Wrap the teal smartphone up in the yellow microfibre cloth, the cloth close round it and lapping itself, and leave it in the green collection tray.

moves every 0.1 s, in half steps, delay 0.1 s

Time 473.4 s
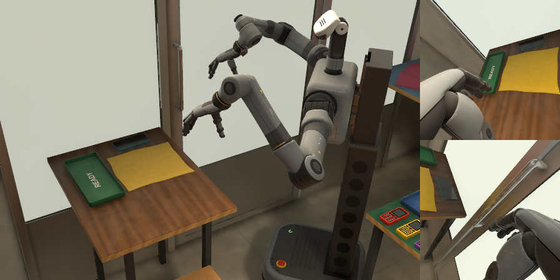C532 R521735741500600501405500531096t517487622i529606624m506607625r482607621e589710807 L501727613501600500595499469096t517513622i529394623m506393625r482393621e582739573

hold
R500496500 L500496500
R500490500e500490500 L500488500e500490500
R500478500e500478500 L500478500e500478500
R500468500e500468500 L500468500e503468500
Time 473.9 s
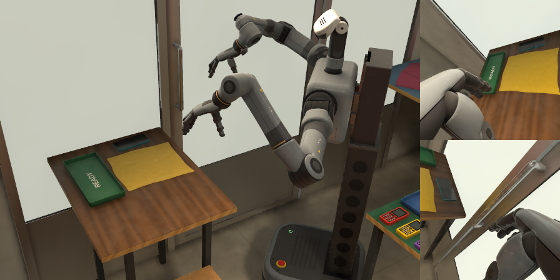C532 R520733741500600501405500531096t517487622i529606624m506607625r482607621e589710807 L501725613501600500595499469096t517513622i529394623m506393625r482393621e582738573

R502460501e500460500 L502460501e500460500
R502452501e500454500 L502452501e497454500
R501446498e498452499 L500448500e497450500
R500448500e498452499 L500448500e498450499
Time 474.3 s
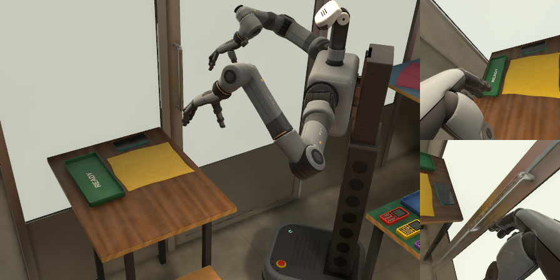C532 R521724741500600501405500531096t517487622i529606624m506607625r482607621e589701807 L501716613501600500595499469096t517513622i529394623m506393625r482393621e581730573

R500456500e500456500 L501454498e500456500
R500460500e500458500 L501458498e500460500
R500458500e500458500 L500458500e500460500
R500456500e500458500 L500458500e500458500
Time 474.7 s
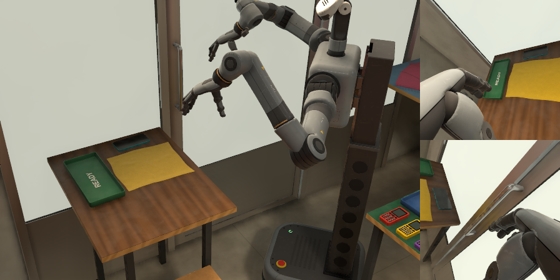C532 R521714741500600501405500531096t517487622i529606624m506607625r482607621e589691807 L501706613501600500595499469096t517513622i529394623m506393625r482393621e581719573

R500460500e500458500 L500460500e500458500
R502460501e500460500 L502460501e500458500
R502460501e502460501 L502460501e500460500
R500460500e500460500 L500460500e500460500
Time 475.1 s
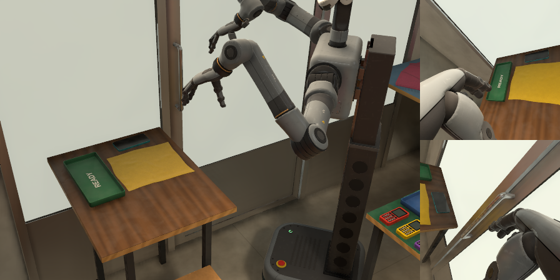C532 R521704741500600501405500531096t517487622i529606624m506607625r482607621e589682807 L501697613501600500595499469096t517513622i529394623m506393625r482393621e581710573

R500462500e500460500 L500462500e500462500
R500460500e500460500 L500462500e500460500
R500460500e500462500 L500460500e500460500
R500460500e500462500 L500460500e500462500
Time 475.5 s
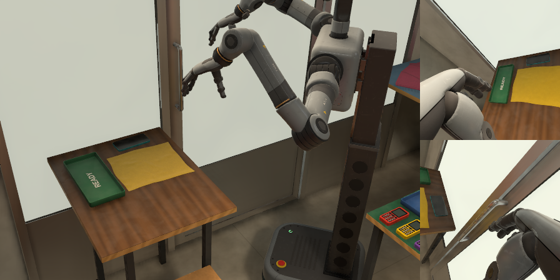C532 R521696741500600501405500531096t517487622i529606624m506607625r482607621e589674807 L501689613501600500595499469096t517513622i529394623m506393625r482393621e581702573

R500464500e500462500 L502464501e500464500
R500464500e500464500 L502464501e500464500
R500466500e500466500 L500464500e500464500
R500464500e500466500 L500464500e500464500
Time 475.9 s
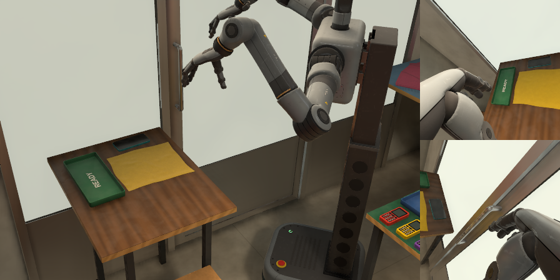C532 R520688741500600501405500531096t517487622i529606624m506607625r482607621e589665807 L501680613501600500595499469096t517513622i529394623m506393625r482393621e581694573

R502466501e500466500 L500466500e500466500
R502472501e502468501 L500472500e503470500
R500484500e502474501 L500482500e504478501
R500494500
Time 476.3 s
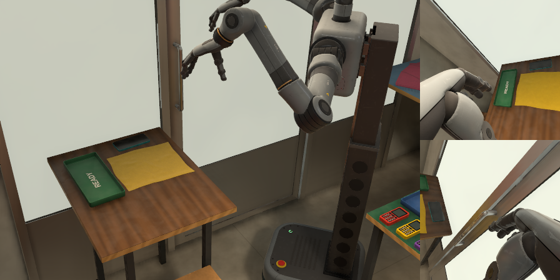C532 R521681741500600501405500531096t517487622i529606624m506607625r482607621e589658807 L501674613501600500595499469096t517513622i529394623m506393625r482393621e581686573

hold
hold
hold
hold
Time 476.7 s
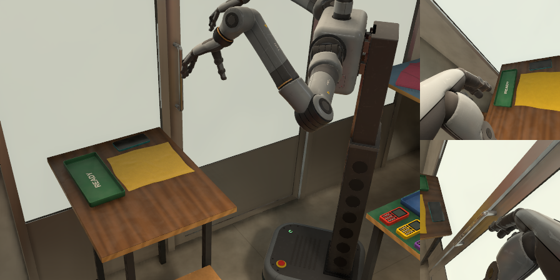C532 R520681741500600501405500531096t517487622i529606624m506607625r482607621e590657807 L501674613501600500595499469096t517513622i529394623m506393625r482393621e582685573

B500500501
B500500507
B500500517
B500500530
R499498494 L501500496 B500500541
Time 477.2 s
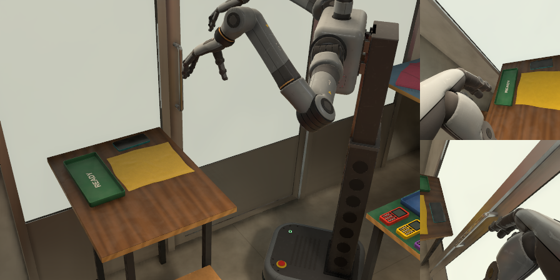C532 R520681739500600500404500529096t517487622i529606624m506607625r482607621e587657806 L502673611501600500596499471096t517513622i529394623m506393625r482393621e584685572

B500500551
L502500494 B500500559
L502500497 B500500566
L503500500 B500500572
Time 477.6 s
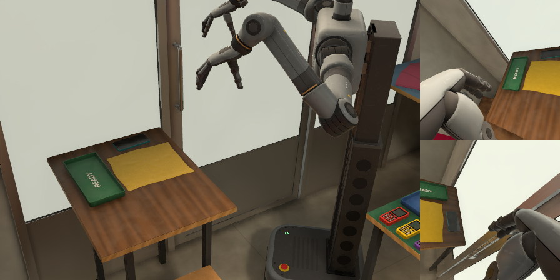C532 R513681721500600501401500515096t517487622i529606624m506607625r482607621e571657798 L515674592501600500599499485096t517513622i529394623m506393625r482393621e601685566

R501500498 B500500577
B500500579
B500500580
B500500579
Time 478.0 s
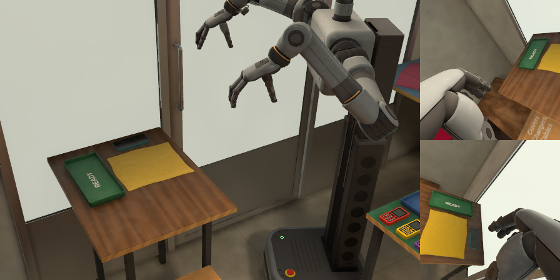C532 R509681693500600501400500492096t517487622i529606624m506607625r482607621e548657780 L540674567501600500600499508096t517513622i529394623m506393625r482393621e630686561

B500500577
B500500573
B500500567
B500500559
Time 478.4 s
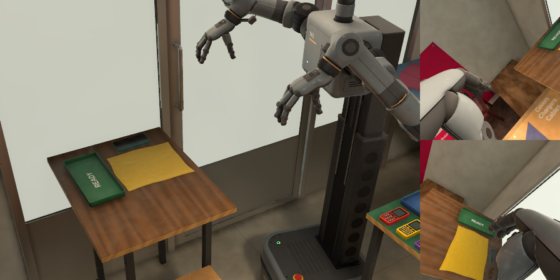C532 R512681664500600501405500470096t517487622i529606624m506607625r482607621e529657758 L570674549501600501595499530096t517513622i529394623m506393625r482393621e659686563

B500500550
R499500504 B500500540
L498498503 B500500530
B500500518
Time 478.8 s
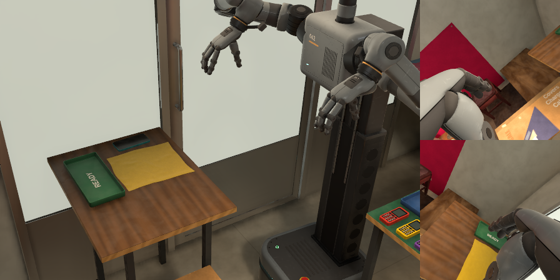C532 R517681645500600501411500455096t517487622i529606624m506607625r482607621e520657741 L593674540500600501589499545096t517513622i529394623m506393625r482393621e679686569

R498500503 B501500507
R498500503 L496500502 B507500500
B517500499
B530500499
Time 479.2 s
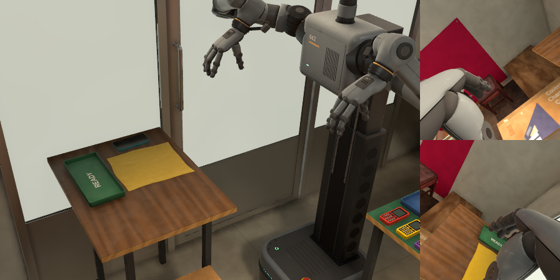C532 R518681642499600501412500452096t517487622i529606624m506607625r482607621e517657737 L598673539500600500588500548096t517513622i529394623m506393625r482393621e682685570

B542500500
B552500500
R489504494 B558500500
B562500500
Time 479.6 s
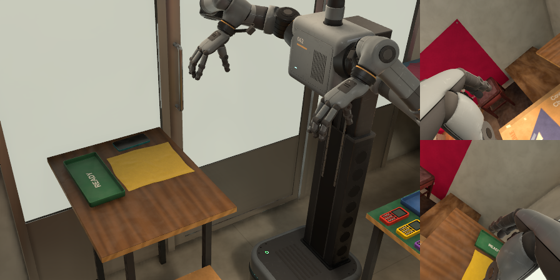C532 R504681634499600500412500452096t517487622i529606624m506607625r482607621e503657729 L583673531500600500588500548096t517513622i529394623m506393625r482393621e667685562

B563500500
B562500500
B558500500
B551500500
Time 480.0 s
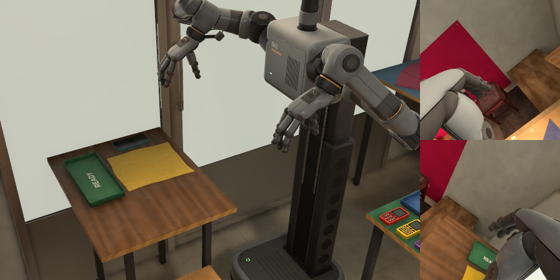C532 R479681621500600501412500452096t517487622i529606624m506607625r482607621e479657716 L558674518501600501588499548096t517513622i529394623m506393625r482393621e643685549

B542500501
B531500501
B519500500
hold
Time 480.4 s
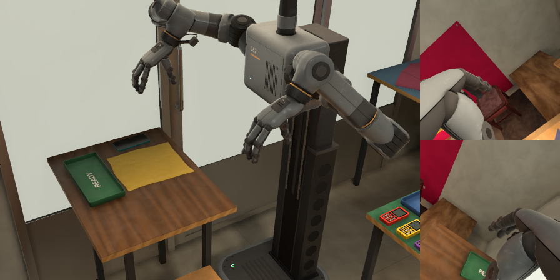C532 R461682611500600501412501452096t517487622i529606623m506607625r482607621e462657707 L540674508501600501588499548096t517513622i529394623m506393625r482393621e626685540

hold
hold
hold
hold
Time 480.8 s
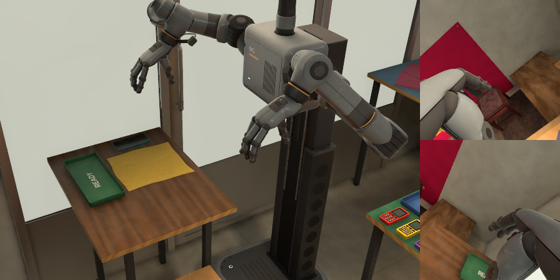C532 R462681611500600500412500452096t517487622i529606623m506607625r482607621e461657706 L541673508500600500588499548096t517513622i529394623m506393625r482393621e625685539

hold
hold
hold
hold
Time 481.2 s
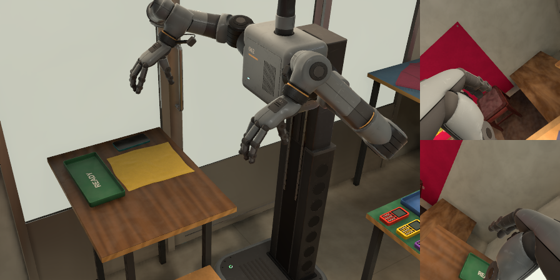C532 R461681611500600501412500452096t517487622i529606623m506607625r482607621e461657707 L540674508501600501588499548096t517513622i529394623m506393625r482393621e625685539

hold
hold
Lr500504501
Lr502523500
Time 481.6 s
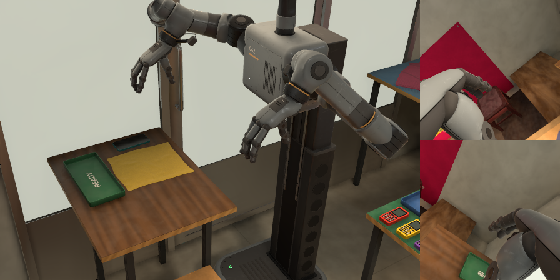C532 R461681611500600501412500452096t517487622i529606623m506607625r482607621e461656707 L540674508500600500588499548096t517513622i529394623m506393625r482393621e625685539

Lr505557482
Lr504560457
Lr503540451
hold
